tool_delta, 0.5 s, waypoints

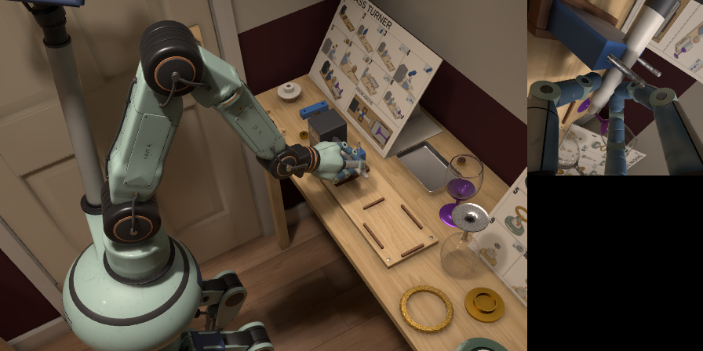R 103 1003 880, 73 58 37, 52 -82 25, 10, tips 0 -25 146, 4 5 144, -6 5 146. Base. Camera 1101, -10 75 65, 99 13 0

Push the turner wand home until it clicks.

R496500501500501501502t500523489i479486482m525484478 B501500499
